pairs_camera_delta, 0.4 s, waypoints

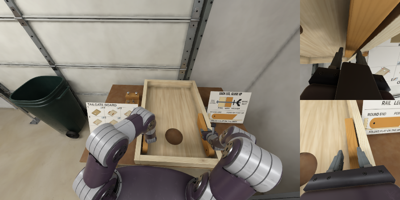R 434 240 884, 15 -10 98, 98 -9 -16, 43. L -22 228 906, -11 0 99, -98 -17 -11, 43. Base. Camera 933, 0 -69 -73

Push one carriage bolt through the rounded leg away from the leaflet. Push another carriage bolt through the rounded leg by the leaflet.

R: position x=-55 y=-39 z=+9 rotation rx=+0.0 ry=-7.3 rz=-3.1 | L: position x=+3 y=-73 z=-4 rotation rx=-0.1 ry=-0.1 rz=-0.3 | base forward=+0 left=+0 turn_left=+0.0
